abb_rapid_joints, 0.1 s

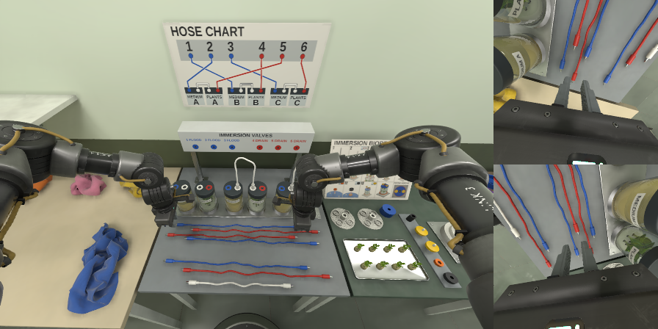R joints 84 23 -115 106 -69 -16 89, 459 -189 138, 5 -6 -100, 99 -10 6, 21. L joints 89 33 -125 105 -58 -13 72, 479 281 131, 6 6 -100, -100 -5 -6, 21. Torso joints 884. Base. Head 0 45. Camera 132 0 783, 71 0 -70, 0 -100 0
T_ROB_R: MoveAbsJ [84.3,23.0,-114.5,106.5,-68.9,-15.7,88.6], vmax, fine, tool0;
T_ROB_R: g_MoveTo 21.3;
T_ROB_L: MoveAbsJ [89.4,33.2,-124.7,104.7,-58.1,-13.1,72.3], vmax, fine, tool0;
T_ROB_L: g_MoveTo 21.1;
Set_torso [884.1];
Set_base [0.0,0.0,0.0];
Set_head [-0.1,44.8];

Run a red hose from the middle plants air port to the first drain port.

T_ROB_R: MoveAbsJ [80.5,16.1,-117.0,95.7,-69.8,-13.7,83.2], vmax, fine, tool0;
T_ROB_L: MoveAbsJ [84.8,30.9,-126.0,96.0,-59.1,-12.7,64.8], vmax, fine, tool0;
Set_torso [885.0];
